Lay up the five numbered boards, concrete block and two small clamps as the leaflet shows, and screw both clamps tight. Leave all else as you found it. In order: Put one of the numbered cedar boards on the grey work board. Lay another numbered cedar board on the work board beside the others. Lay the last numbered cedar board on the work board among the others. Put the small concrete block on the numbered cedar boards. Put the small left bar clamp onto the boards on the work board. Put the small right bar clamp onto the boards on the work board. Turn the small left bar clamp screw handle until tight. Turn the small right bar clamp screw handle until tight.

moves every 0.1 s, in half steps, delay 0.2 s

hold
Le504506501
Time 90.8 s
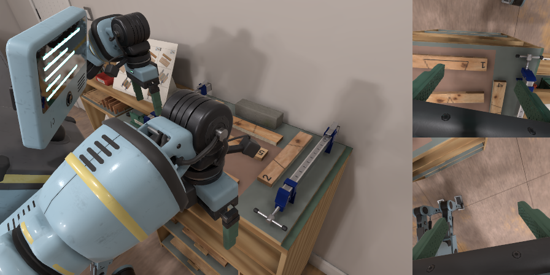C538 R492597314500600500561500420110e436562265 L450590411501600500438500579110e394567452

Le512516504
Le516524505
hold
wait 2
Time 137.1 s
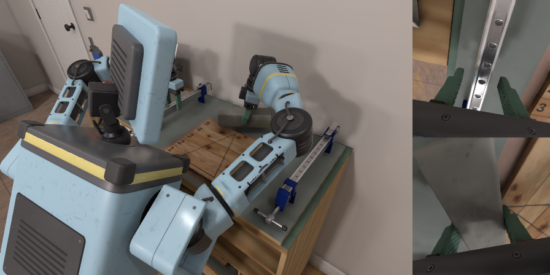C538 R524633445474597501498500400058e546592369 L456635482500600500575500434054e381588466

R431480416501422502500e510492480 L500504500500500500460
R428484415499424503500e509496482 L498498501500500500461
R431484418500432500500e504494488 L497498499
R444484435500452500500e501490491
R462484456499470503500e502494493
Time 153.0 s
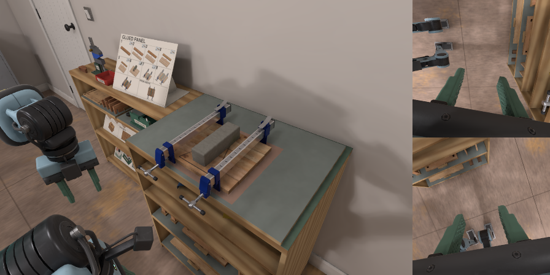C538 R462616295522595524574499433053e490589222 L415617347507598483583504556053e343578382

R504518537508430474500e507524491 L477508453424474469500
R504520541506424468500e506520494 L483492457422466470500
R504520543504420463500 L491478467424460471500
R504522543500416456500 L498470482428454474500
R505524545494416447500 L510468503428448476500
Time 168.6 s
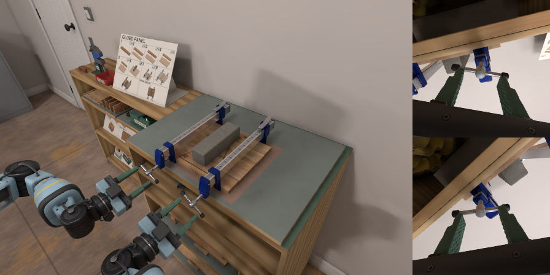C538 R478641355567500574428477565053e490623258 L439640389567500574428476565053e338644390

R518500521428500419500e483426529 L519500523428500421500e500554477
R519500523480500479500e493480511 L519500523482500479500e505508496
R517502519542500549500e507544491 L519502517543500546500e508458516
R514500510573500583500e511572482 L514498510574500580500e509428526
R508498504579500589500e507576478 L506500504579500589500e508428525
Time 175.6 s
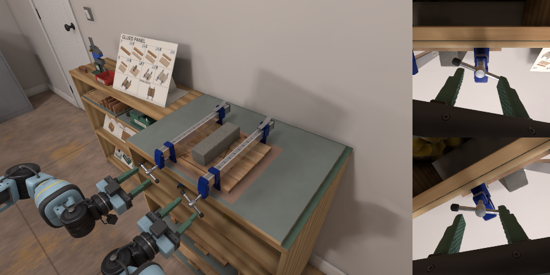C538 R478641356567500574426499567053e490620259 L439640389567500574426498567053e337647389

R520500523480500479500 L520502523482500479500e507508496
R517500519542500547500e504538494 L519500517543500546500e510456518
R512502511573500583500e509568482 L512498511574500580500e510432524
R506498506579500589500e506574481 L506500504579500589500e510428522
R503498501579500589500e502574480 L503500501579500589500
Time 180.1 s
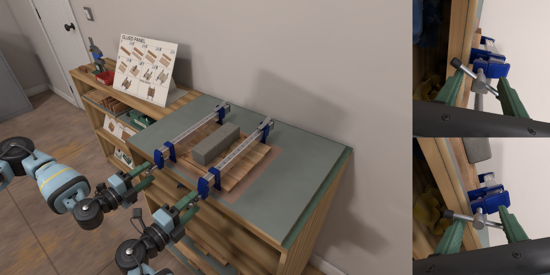C538 R483641361568500574526406476053e484653254 L444640394568500574526407476053e346614392

R498498501579500589500e459566497 L499500498579500589500e533420474
R499498498579500587500 L499500498579500587500
R499496498577500583500e450564502 L499500498576500584500e539424459
R499498498551500554500 L500500500549500555500
L500498500520500521500
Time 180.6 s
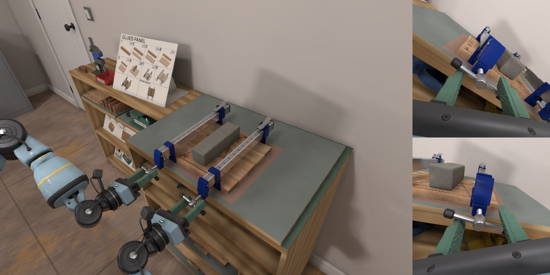C538 R483641361567500574573485433053e471671254 L444640395567500574573486434053e355593384

hold
R497496499502500499500
hold
hold
R491496493466500463500 L493498492466500463500
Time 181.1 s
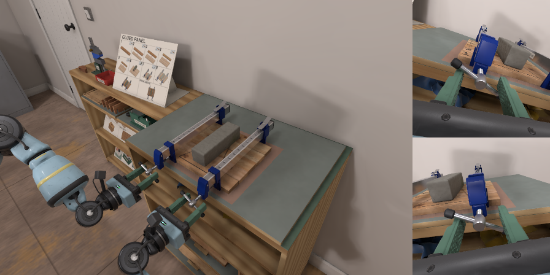C538 R483641361568500574573490433053e470673254 L444640395567500574574491433053e356591382

R485498486434500425500e549446489 L486498484432500426500e462560538
R481502483421500413500e555434487 L481500481421500413500e460574537
R483502482421500413500e548434492 L483498482423500412500e462578532
R487502486421500413500e542434498 L487500486421500413500e466580524
R490502489421500413500e537434502 L490500489421500413500e470578519
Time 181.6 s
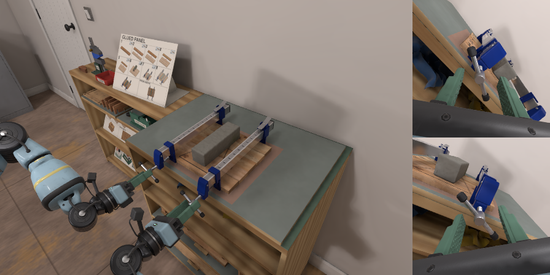C538 R479640357567499574545421458053e480660252 L440640391567500574546421458053e348605390

R493500492421500411500e530432507 L493500492421500411500e472578512
R495500498421500411500e524430509 L495498498421500411500e475578507
R497500499421500413500 L497498499421500413500
R498502501421500413500e515430514 L498500501421500413500e482574498
R498502501421500413500 L500500500423498412500
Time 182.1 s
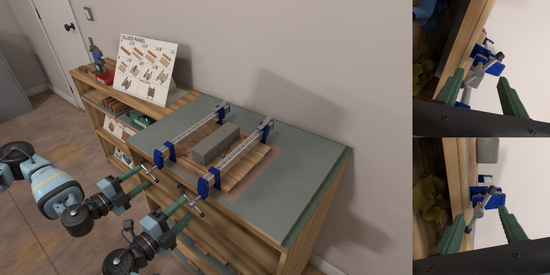C538 R477640355567500574467411530053e488642254 L439640389567500574468410530053e341627393

R501500502421500411500e508426518 L500500500423500412500e485570488
R501500502421500411500 L501500502421500411500e487566486
R502500506423500412500 L502498506421500411500
R511500513423500412500e492424526 L512500515421500411500e496566476
R519500523432500424500 L520502523433500424500e501550478
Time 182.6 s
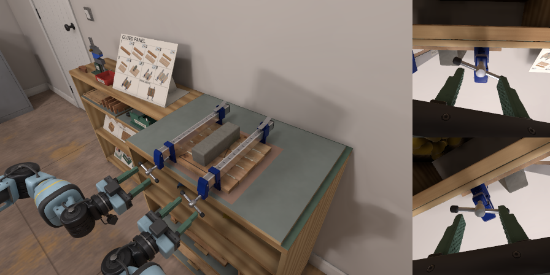C538 R478641356567499574426501567053e490622259 L439640389567500574426500567053e337647389

R520498523487500487500 L520500523489500487500e508502497
R517500518546500554500 L516502516548500553500e508454518
R512502511574500585500 L511498509575500582500e510432524
R506500504579500589500 L506500504579500589500e509428520
R504496501579500587500 L503496503579502589500
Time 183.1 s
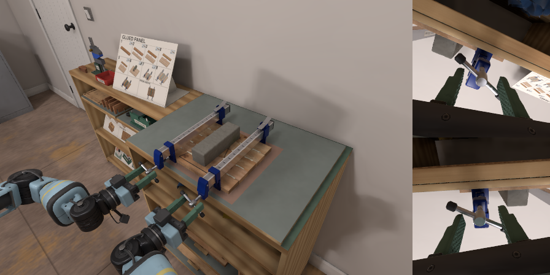C538 R482641361567500574426495567053e489623260 L443641394567500574426495567053e339644390

R503498501579500589500 L504496501579502589500e513426513
R502498499579500589500 L504498499581500588500
R502500499579500589500e486568490 L504498499581502588500e518424504
R500500500579500589500 L501500497579502589500
R500500500579500589500e477568493 L501500497580500591500e523420494
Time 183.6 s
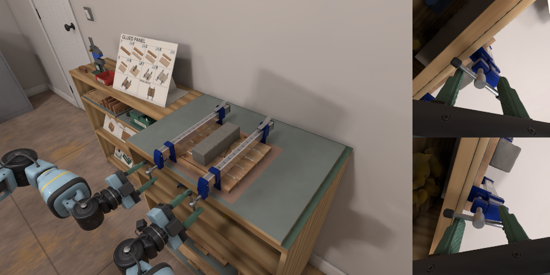C538 R483640361567500574478404519054e487643255 L444640395567500574479404519053e342625393

R498500501579500589500 L501500497580500591500
R498500501579500589500e467568497 L500500500581500588500e528420484
R499498503579498589500 L500500500581502588500
R499498503581498588500e456568500 L500500500581500588500e534420471
R498496501581500588500 L499502498581500588500
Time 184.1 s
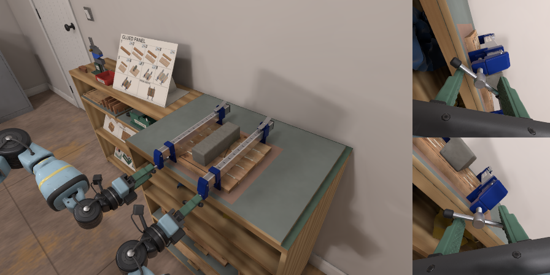C538 R483641361567500574548424457054e479661254 L444640395567500574549425455053e349604390

R496496499569500578500e449558505 L497500499569500578500e536430462
R490494495516500516500 L493500492514500516500
R483492487457500449500e534462495 L486498484455500450500e475542526
R477494483429500417500e552440491 L481498481425500418500e462572536
R481502481421500411500e550436491 L481498483421498411500e460578533
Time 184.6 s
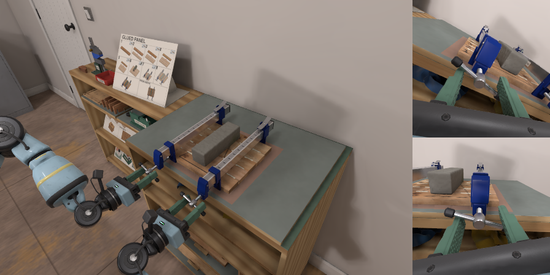C538 R481640360567500574566455440053e474668253 L442640393567500574567457439053e353596386

R487502486419500414500e544434498 L487500486421500411500e467580526
R490502489421500413500e537432502 L490500489421500411500e469580519
R492500494421500411500e532432506 L491498493421500411500e473580514
R497500497421500413500e527430510 L495498498421500413500e475578507
R497500499421500413500 L498500501421500413500e479576501
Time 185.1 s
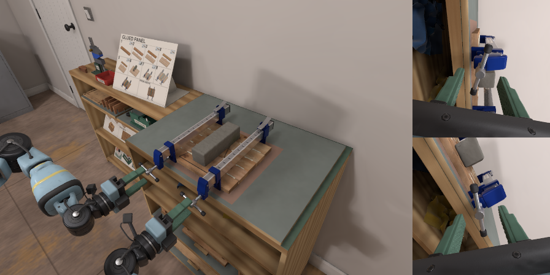C538 R478640356567499574498400501053e485650253 L439640389567500574500400501053e344618393

R500500500423500412500 L500500500421500413500
R498500501423500412500e512430515 L500500500423500412500e485572493
R498502501421500413500 L498500501423498410500
R499500503421500411500e505424520 L501498502421500411500e488568485
R504500505421500411500 L504500505421500413500
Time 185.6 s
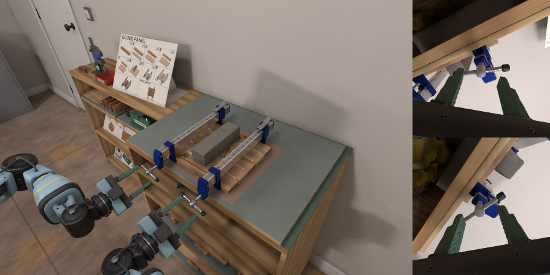C538 R477641355567500574430468563053e490631256 L439640389567500574430467563053e338639392

R512500515421500413500 L512498515421500413500e495564479
R519502523432500424500 L519500523432500424500e501552478
R520500523487500486500 L520500523488500485500e506502498
R517500518546500554500 L516502516547500551500e510454516
R511500509574500585500 L511498509575500582500e510428524
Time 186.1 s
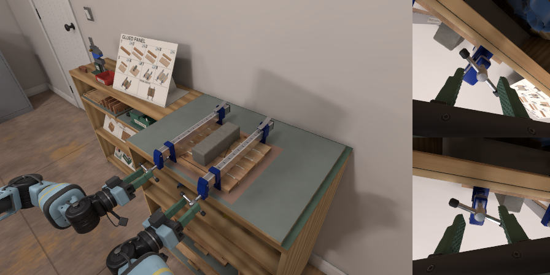C538 R481641360567500574429528564053e489616261 L443640393567500574429527565053e338651388

R508496506579500589500 L508494506581502588500e511428519
R506498504580500591500 L505496502582502590500e512430515
R503498503582500590500 L504496501582502590500e513424513
R503498501583500592500 L504496499584502591500
R503500501581500593500e484570491 L504498499584502591500e518422504
